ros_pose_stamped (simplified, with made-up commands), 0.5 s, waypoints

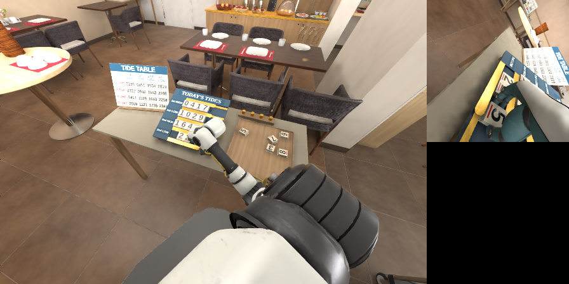R 484 -316 62, 16 -28 -95, 87 49 0, 34, tips 15 21 124, 24 70 125, 7 71 125, -10 43 56, -22 42 51. Base. Head -40 50. Camera 63 -53 674, 47 -41 -78, -64 -77 2
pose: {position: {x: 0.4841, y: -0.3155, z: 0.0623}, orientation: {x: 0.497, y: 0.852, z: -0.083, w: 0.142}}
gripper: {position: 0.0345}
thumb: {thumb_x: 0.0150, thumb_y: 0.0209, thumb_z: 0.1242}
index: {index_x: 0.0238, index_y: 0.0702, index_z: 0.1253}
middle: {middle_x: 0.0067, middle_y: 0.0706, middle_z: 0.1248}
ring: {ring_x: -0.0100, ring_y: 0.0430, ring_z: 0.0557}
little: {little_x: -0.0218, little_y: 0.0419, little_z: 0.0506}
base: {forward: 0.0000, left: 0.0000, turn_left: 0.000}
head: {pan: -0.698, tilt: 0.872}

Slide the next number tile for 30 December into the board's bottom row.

pose: {position: {x: 0.4959, y: -0.3085, z: 0.0627}, orientation: {x: 0.496, y: 0.852, z: -0.083, w: 0.145}}
gripper: {position: 0.0197}
thumb: {thumb_x: 0.0172, thumb_y: 0.0446, thumb_z: 0.1181}
index: {index_x: 0.0228, index_y: 0.0591, index_z: 0.1226}
middle: {middle_x: 0.0060, middle_y: 0.0614, middle_z: 0.1219}
ring: {ring_x: -0.0104, ring_y: 0.0425, ring_z: 0.0557}
little: {little_x: -0.0214, little_y: 0.0419, little_z: 0.0505}
head: {pan: -0.695, tilt: 0.870}
